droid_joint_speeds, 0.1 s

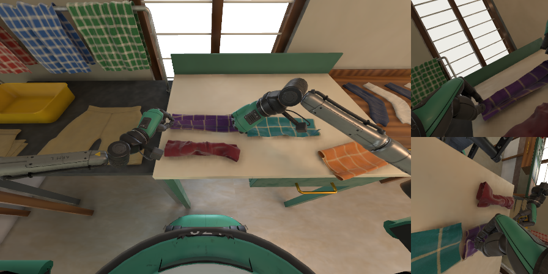R joints 47 54 -48 117 75 -67 -94, 480 -130 890, 68 7 -73, -51 76 -40, 0, tips 12 41 125, 17 52 126, 7 45 63, -10 43 56, -22 42 51. L joints 79 70 -112 128 -40 -44 125, 483 134 891, 56 -35 -75, -76 13 -64, 0, tips 15 -41 124, 16 -54 126, 6 -45 63, -10 -43 56, -22 -42 51. Torso joints 251. Base. Head 0 48. Camera 128 0 1292, 58 0 -82, 0 -100 0

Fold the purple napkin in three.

[-0.13, 0.10, -0.03, 0.13, -0.16, 0.18, -0.05, 1.00, 0.000, 0.000, 0.000, 0.000, 0.000, 0.000, 0.000, 0.000, 0.000, 0.000, 0.000, 0.000, 0.000, 0.000, 0.000, -0.18, -0.03, 0.00, -0.06, -0.41, -0.13, 0.24, 1.00, 0.000, 0.000, 0.000, 0.000, 0.000, 0.000, 0.000, 0.000, 0.000, 0.000, 0.000, 0.000, 0.000, 0.000, 0.000, 0.000, 0.000, 0.000, 0.00, 0.00, 0.00]
